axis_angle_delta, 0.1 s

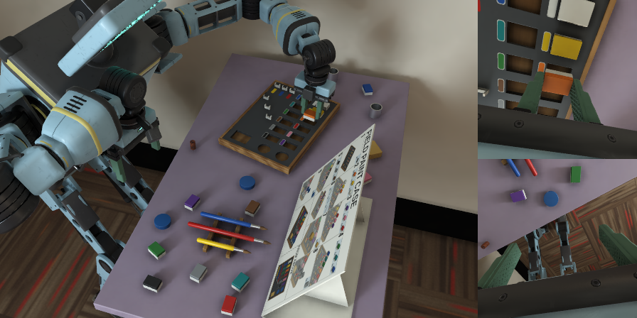R 341 -132 234, 0 0 -100, 0 -100 0, 110. L 519 424 57, 0 0 -100, 100 0 0, 37. Base. Camera 974 -687 1060, -38 59 -71, 84 54 -1

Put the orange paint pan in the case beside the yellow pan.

left position: 0.0 0.0 -0.1; rotation: 0.84 0.54 0.00 4.0; gripper: 0.0
base: 0.0 0.0 0.0
